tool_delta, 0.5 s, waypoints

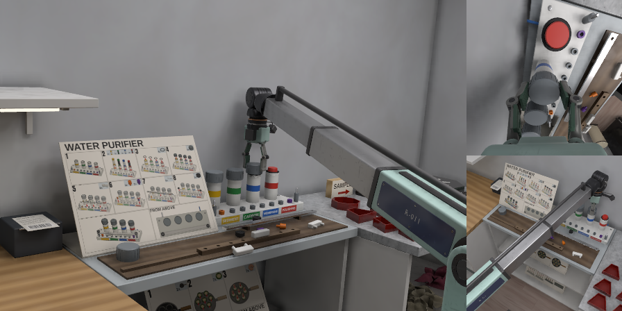R 92 342 1785, 0 100 0, 81 0 -58, 54. Base. Camera 495, 1 17 99, 100 -6 0

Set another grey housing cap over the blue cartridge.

R501498506500500500490 B500500500
